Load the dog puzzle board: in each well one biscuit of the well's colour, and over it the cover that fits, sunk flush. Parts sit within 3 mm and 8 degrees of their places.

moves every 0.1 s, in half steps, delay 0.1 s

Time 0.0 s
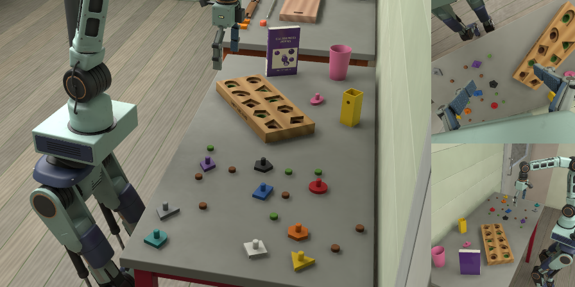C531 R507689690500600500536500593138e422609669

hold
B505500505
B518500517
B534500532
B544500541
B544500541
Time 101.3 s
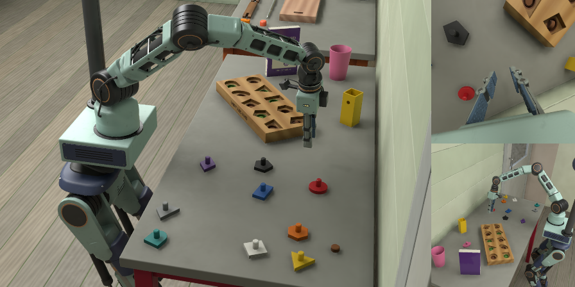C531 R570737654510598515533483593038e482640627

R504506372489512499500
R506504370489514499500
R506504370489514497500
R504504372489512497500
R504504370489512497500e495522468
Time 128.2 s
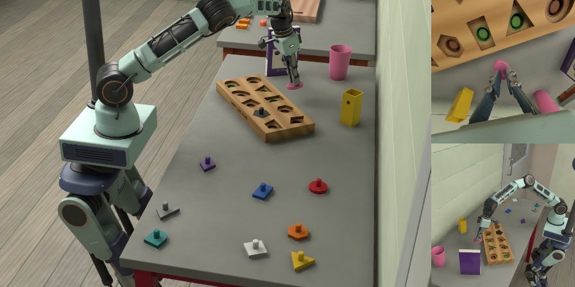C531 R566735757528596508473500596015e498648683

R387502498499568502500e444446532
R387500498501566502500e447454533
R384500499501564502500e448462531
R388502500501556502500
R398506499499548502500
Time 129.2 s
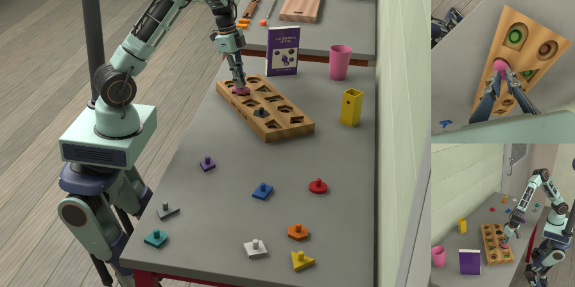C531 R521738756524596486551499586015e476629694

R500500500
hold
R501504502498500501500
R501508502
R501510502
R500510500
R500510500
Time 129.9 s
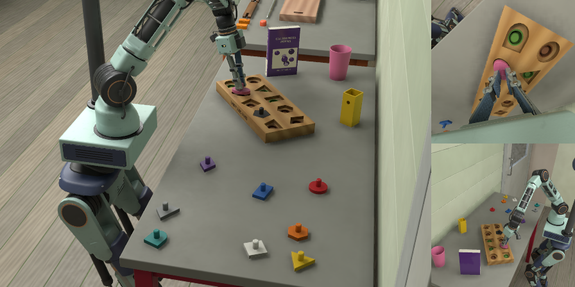C531 R521740757524596485551500586015e477630695

R500510500
R500510500
R500508500
R500508500
R500510500
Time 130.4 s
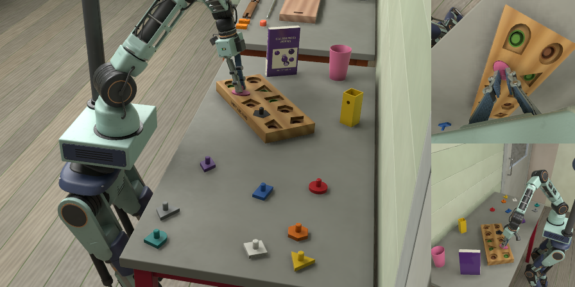C531 R521742757524596485551500586015e478631696

hold
R500502500
hold
hold
R500502500500500500511
hold
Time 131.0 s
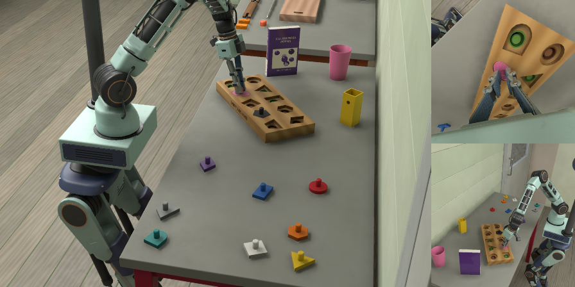C531 R521744757524596486551500586015e478631696

hold
hold
hold
hold
R500484500
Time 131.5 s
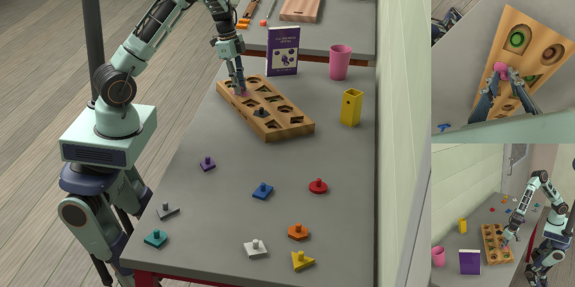C531 R521744757524596486551500586026e478632696

R499464498
R497438490
R493424473501500502512e474464459
R485442438501498504500
R477476401502494508500
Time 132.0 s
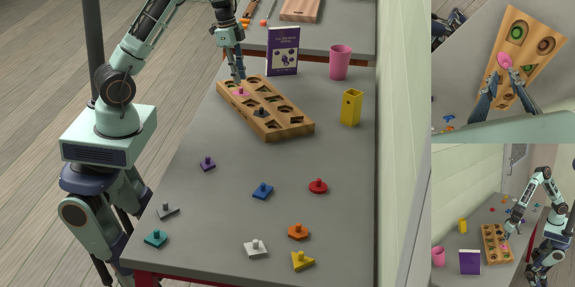C531 R520730752523596487551500586031e473626690

R470498384503492510500
R468510382501492512500
R469514380501492512500
R470514382504492513500
R468514382504492513500
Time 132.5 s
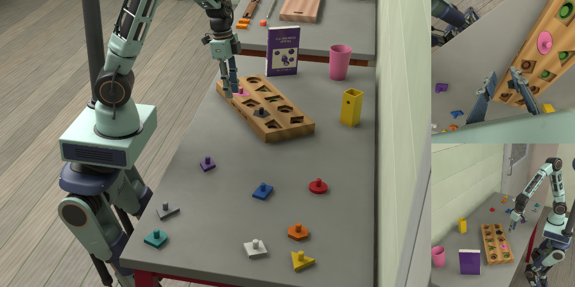C531 R512730721516598491544501590038e456613672

R470514382504490513500
R470514382504490513500
R470514382504490513500
R476512384503490512500
R480512383503490512500
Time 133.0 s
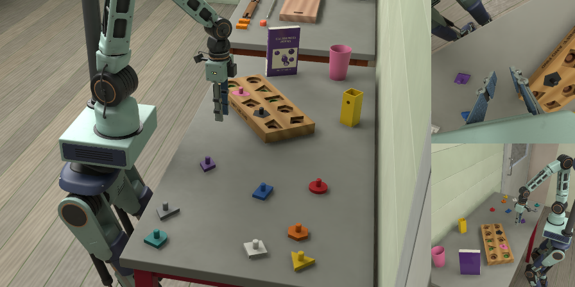C531 R503734688504600497536501593038e438608667

R478514384503490512500
R476514384503492512500
R470512392503494510500
R469514409502494506500
R473516439499494504500
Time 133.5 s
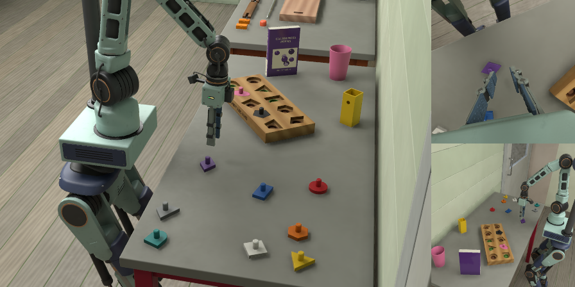C531 R496738658495600502529499596038e435608663

R482518465
R494512485
hold
hold
hold
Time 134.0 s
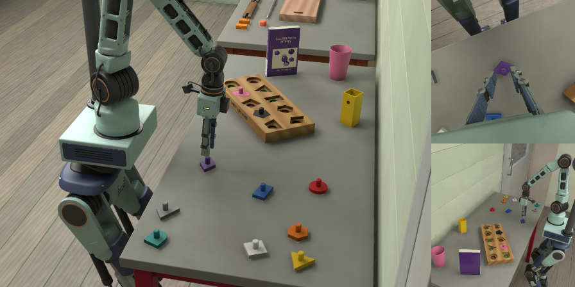C531 R493741651494600502528500596038e437608661

R501512502
R502526501
R502534499e528508467
R500534500500500500488e528510467
R500526500e523508477
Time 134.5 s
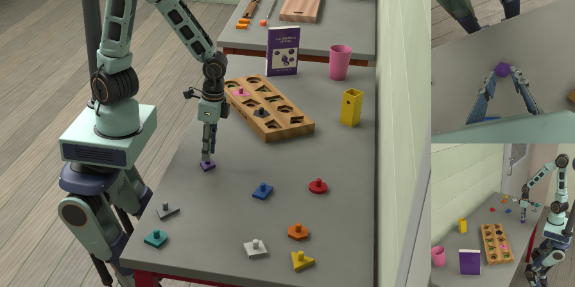C531 R493747651493600501527500596038e441609657

R501518502e515506488
R500510500500500500500e509504493
hold
hold
hold
R500500500500500500486
